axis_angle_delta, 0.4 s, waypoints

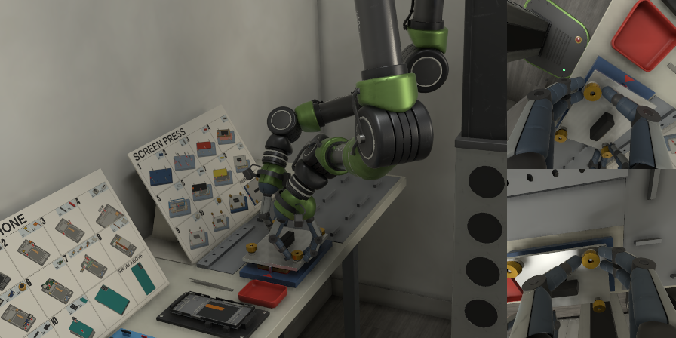R 391 -6 864, 0 -1 -100, -5 -100 1, 25, tips 0 -23 144, 12 18 146, -12 19 146. L 275 118 864, 0 0 -100, 90 44 0, 25, tips 0 24 144, 12 -18 146, -12 -19 146. Base. Camera -354 1346 1599, 47 -80 -36, -87 -48 -8

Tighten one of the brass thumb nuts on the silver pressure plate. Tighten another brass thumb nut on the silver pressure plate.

right position: 0.2 0.0 0.0; rotation: 0.01 0.01 1.00 57.3; gripper: 2.9; thumb: 0.0 0.0 0.1; index: 0.0 0.5 0.1; middle: 0.0 0.4 0.1
left position: 0.2 -0.1 0.1; rotation: 0.00 0.00 1.00 57.5; gripper: 2.9; thumb: 0.0 -0.1 0.1; index: 0.0 -0.4 0.0; middle: 0.0 -0.4 0.1
base: 0.0 0.0 0.0
